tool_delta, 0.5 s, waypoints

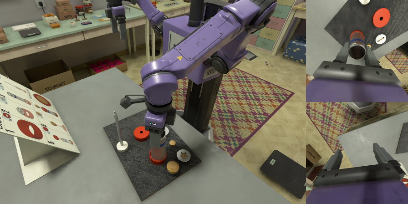R -170 302 856, 0 100 0, 52 0 -85, 94. L 11 430 331, 0 100 0, 30 0 96, 48. Base. Camera 561, -1 66 75, 100 1 0

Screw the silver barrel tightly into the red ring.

R500500500 L500500508500500535490 B500500500
